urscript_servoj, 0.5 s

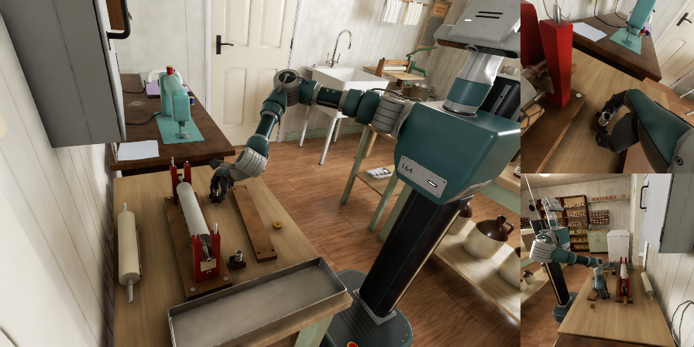R joints 95 54 -123 101 -128 83 -26, 546 -349 765, 27 0 -96, 0 -100 0, 40, tips 15 19 124, 24 73 125, 6 74 126, -10 42 57, -22 41 52. Torso joints 600. Base. Camera 765 343 1339, -40 -74 -55, -90 42 10
servoj([1.6544, 0.9504, -2.1472, 1.7694, -2.2391, 1.4529, -0.4611])
rq_move(149)
set_thumb([0.015, 0.019, 0.124])
set_index([0.024, 0.073, 0.125])
set_middle([0.006, 0.074, 0.126])
set_ring([-0.010, 0.042, 0.057])
set_little([-0.022, 0.041, 0.052])
set_torso([0.600])
set_base([0.000, 0.000, 0.0000])

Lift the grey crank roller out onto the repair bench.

servoj([1.7684, 1.0485, -2.1379, 1.9285, -2.2985, 1.4834, -0.5832])
rq_move(110)
set_thumb([0.015, 0.011, 0.124])
set_index([0.024, 0.082, 0.125])
set_middle([0.006, 0.082, 0.125])
set_ring([-0.010, 0.040, 0.065])
set_little([-0.022, 0.040, 0.058])
set_base([0.000, 0.000, 0.0004])
